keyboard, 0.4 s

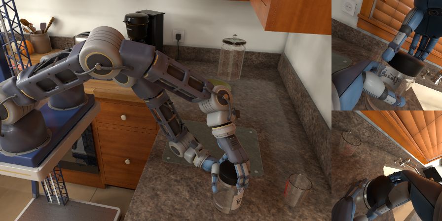R 205 531 529, 0 100 0, 48 0 -87, 81, tips 13 -11 103, 18 85 105, 3 85 105, -10 84 102. L 205 598 530, 17 26 -95, -98 0 -18, 79, tips 13 7 103, 18 -87 105, 3 -81 105, -11 -82 102. Camera 674, 1 52 85, 100 -2 0

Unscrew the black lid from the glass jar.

R> x6 thumb 0 7 2 middle 0 -3 0 ring 0 -5 0 L> x16 thumb 0 -2 -1 index 0 2 0 middle 0 4 -1 ring 0 1 0
